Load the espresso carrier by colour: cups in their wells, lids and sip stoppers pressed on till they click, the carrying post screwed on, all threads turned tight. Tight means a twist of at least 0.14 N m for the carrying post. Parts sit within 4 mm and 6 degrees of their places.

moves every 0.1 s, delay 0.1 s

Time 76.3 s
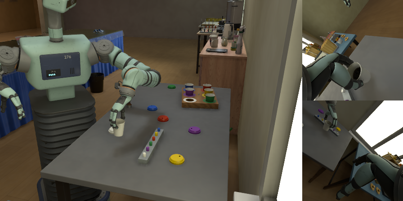C521 R379591458500600500589500454081t513490603i518589604m503590605e292573487 L467617493500600500543500590039t513488604i520435605m506436605e498593578

L532498546501497500500
L532499546501498500500
L532499545501497500500
L532499545501497500500e504490550
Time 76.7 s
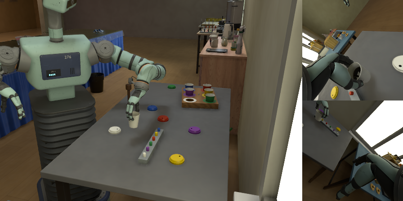C521 R379591458500600500589500454081t513490603i518589604m503590605e292573487 L483617516501600500538500592039t513488604i520435605m506436605e506589607

L532499546500497501500e500489549
L532499546500497501500e497486549
L532499546501497500500e494484546
L532499546e491487543
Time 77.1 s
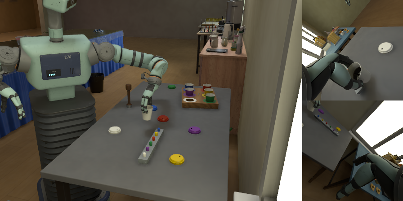C521 R379591458500600500589500454081t513490603i518589604m503590605e292573487 L496617533500600499535501594039t513488604i520435605m506436605e506585624

L532499546501497500500e489490538
L533499545501497500500e487495536
L533499546500497499500e485500532
L532499546500497499500e484504528
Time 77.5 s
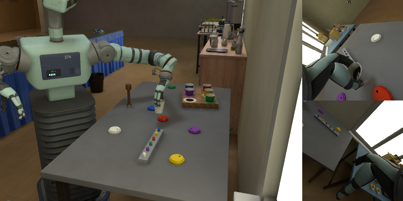C521 R379591458500600500589500454081t513490603i518589604m503590605e292574487 L510617553500600499531501595039t513488604i520435605m506436605e501580642

L532499547501497500500e485503524
L533499547501497500500e487503519
L533499546501497500500
L532499546501497500500
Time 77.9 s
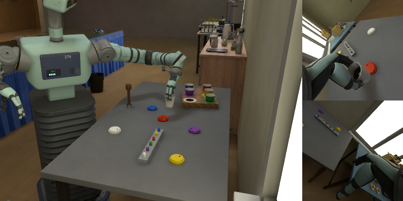C521 R379591458500600500589500454081t513490603i518589604m503590605e292573487 L524617573500600499527501596039t513488604i520435605m506436605e494582654

L532499546501497499500
L531499545500497499500
L529499543501497500500
L527500540501497500500
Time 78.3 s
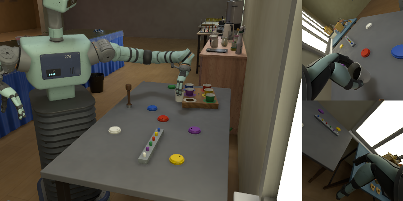C521 R380591458500600500589500454081t513490603i518589604m503590605e292573487 L538617592500600499524501597039t513488604i520435605m506436605e490582659

L524501535501497499500
L520502530
L517502526500498500500
L514503522500498500500
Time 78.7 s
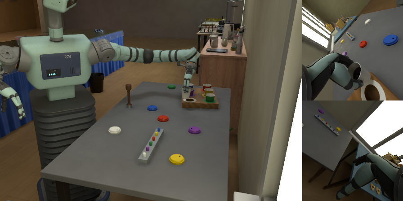C521 R380591458500600500589500454081t513490603i518589604m503590605e292573487 L548618606500600500521500598039t513488604i520435605m506436605e490581659

L511502518
L507501513
L504500508
L502499505501499499500
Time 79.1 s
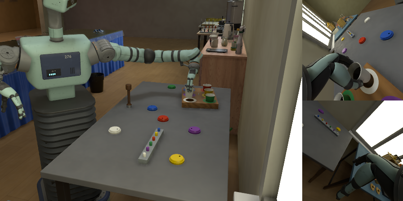C521 R380591458500600500589500454081t513490603i518589604m503590605e292573487 L553619613500600500519500598039t513488604i520435605m506436605e492581657

hold
hold
hold
hold
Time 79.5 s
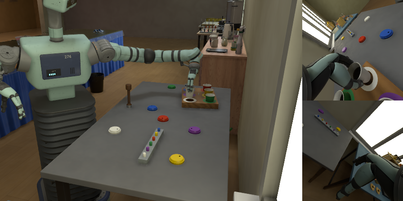C521 R380591458500600500589500454081t513490603i518589604m503590605e292573487 L554619614500600500518500598039t513488604i520435605m506436605e492581657

hold
L497498500
hold
L498498500
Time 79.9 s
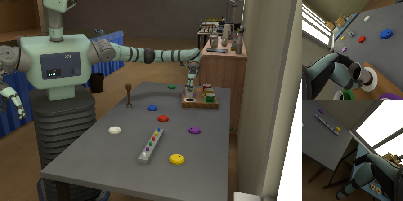C521 R380591458500600500589500454081t513490603i518589604m503590605e292573487 L553619614500600501518499598039t513488604i520435605m506436605e492581658

hold
hold
L499503499
L500508497
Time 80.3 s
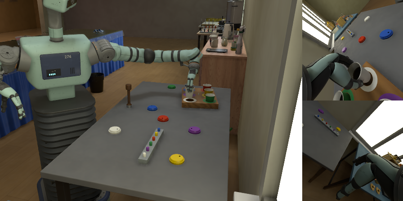C521 R380591458500600500589500454081t513490603i518589604m503590605e292573487 L553620614500600500518499598039t513488604i520435605m506436605e491581658

L500512497
L500514498
L499513500
L499510500
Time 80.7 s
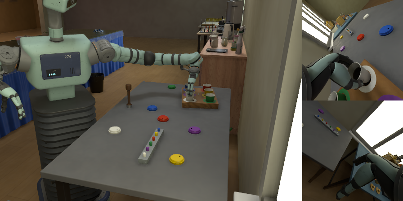C521 R380591458500600500589500454081t513490603i518589604m503590605e292573487 L554626612500600500519500598039t513488604i520435605m506436605e492584656

L499507500
L498504501
hold
hold
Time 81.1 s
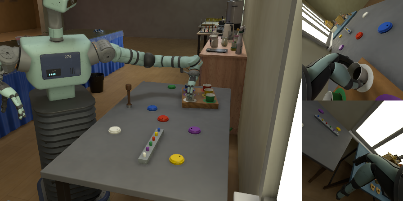C521 R380591458500600500589500454081t513490603i518589604m503590605e292573487 L554630612500600500518500598039t512488604i520435605m506437605e491586655

L499498500t501490499i500503500m499506498
Lt500497500i500501500m500502500
L499497500t500501500i500499500m500499500
Lt500501500i500499500m500499500
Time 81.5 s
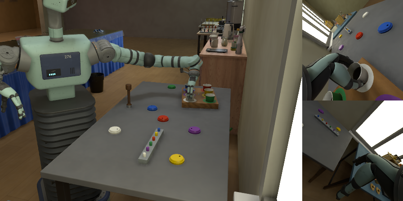C521 R380591458500600500589500454081t513490603i518589604m503590605e292573487 L554629612500600500518500598041t512489604i520435605m506436605e491586655

Lt500501500i500498500m500498500
L499496501t500502500i500497500m500498500
L498490501t500505500i500494500m500493500
L498484500t500510500i500489500m500488500
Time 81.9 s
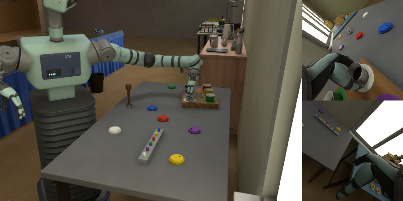C521 R380591458500600500589500454081t513490603i518589604m503590605e292573487 L554629612500600500518500598046t512491604i520432605m506433605e492586655

L498482500t500514500i500485500m500484500
L497483500t500512500i500489501m500486500
L491489499i500494501m500492500
L482495496i500498500
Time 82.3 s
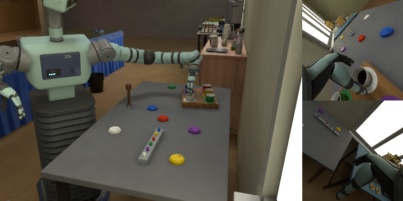C521 R380591458500600500589500454081t513490603i518589604m503590605e292573487 L553622612501600501518499598077t512506604i520416606m506416605e492583657

L468498492
L457498490
L450498488499500501500
L447499487i500497499
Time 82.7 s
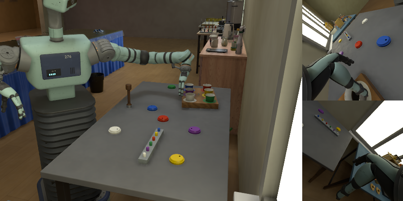C521 R380591458500600500589500454081t513490603i518589604m503590605e292573487 L538622608501600501518499598078t512507604i520418606m506415605e484584665

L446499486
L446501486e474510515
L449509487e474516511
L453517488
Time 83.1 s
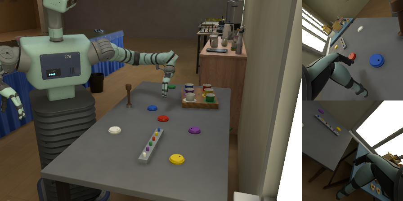C521 R379591458500600500589500454081t513490603i518589604m503590605e292574487 L515623602501600501518499598078t512507604i520417606m506415605e471588674

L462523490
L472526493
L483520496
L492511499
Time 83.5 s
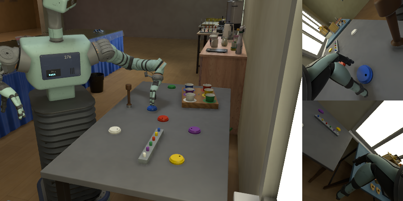C521 R379591458500600500589500454081t513490603i518589604m503590605e292574487 L500633598500600500518500598078t512507604i520417606m506415605e461596676

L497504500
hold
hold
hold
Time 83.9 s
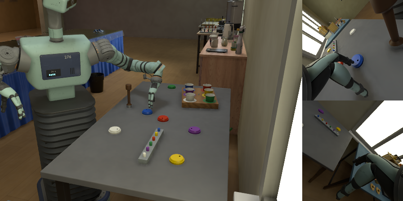C521 R379591458500600500589500454081t513490603i518589604m503590605e292574487 L499635598500600500518500598078t512507604i520417606m506415605e460598676

hold
L500499501
hold
L500499501
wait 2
L497497497500501500500
L494494491500503500500
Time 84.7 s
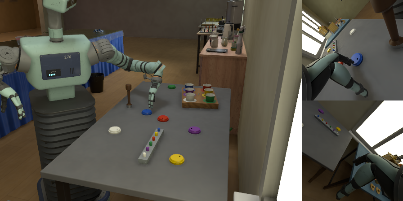C521 R379591458500600500589500454081t513490603i518589604m503590605e292574487 L499635598500600500519500598078t512507604i520417606m506415605e460598676

L490495482500506500500
L487497476500508500500
L487499476500508500500e517506487
L489501479499507500500
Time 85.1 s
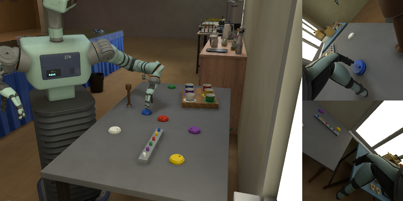C521 R379591458500600500589500454081t513490603i518589604m503590605e292574487 L495634589500600501528499596078t512507604i520417606m506415605e465597673

L492502486499505500500
L495502492500503500500
L497500497
hold
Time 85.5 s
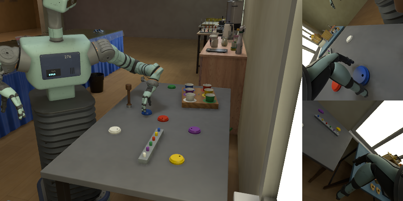C521 R379591458500600500589500454081t513490603i518589604m503590605e292574487 L492636583500600500534500594078t512507604i520417606m506415605e470600669

hold
hold
L500507499t501494500i500501499m500505500
L501515498t501488500i500506499m500511500
L500514499t500488500i500506499m500512500
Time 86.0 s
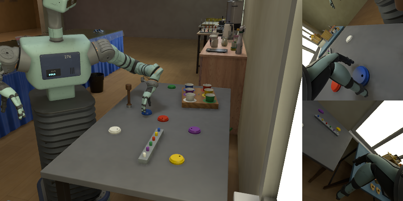C521 R379591458500600500589500454081t513490603i518589604m503590605e292573487 L492637583500600500534500594076t512506605i520418607m506416605e470601668

L500509500t500489500i500504498m500512500
Lt500489500i500506499m500511500
Lt500499500i500510500m499500500
Lt500497500i501500500m500502500
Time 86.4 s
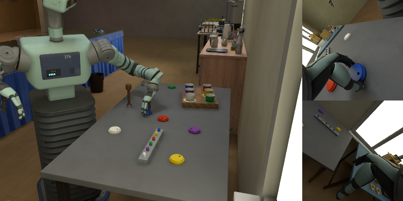C521 R379591458500600500589500454081t513490603i518589604m503590605e292573487 L492642583500600500534500594054t513493605i520426605m506427605e469603667

Lt500489499i500501500m500505499
Lt501481498i499503500m500508499
Li499506500m499509499
Lt501483498i499509500m499511499
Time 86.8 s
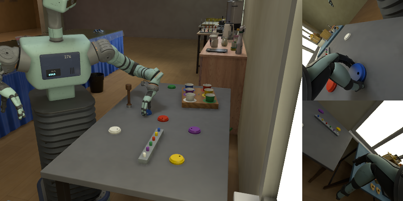C521 R379591458500600500589500454081t513490603i518589604m503590605e292574487 L492642583500600500534500594052t513491604i520426605m505427605e468603667

hold
L500499501
L500493501
L500484502
L502472504500499500500e507486505
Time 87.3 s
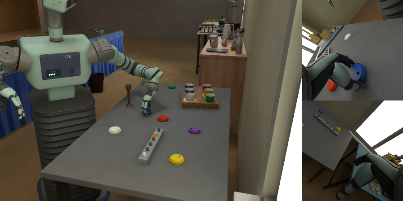C521 R379591458500600500589500454081t513490603i518589604m503590605e292574487 L492640583500600500534500594052t513492604i520427606m505427605e469603668

L506463508500497500500
L513461517500493500500
L520463526500489500500
L527471534500486500500
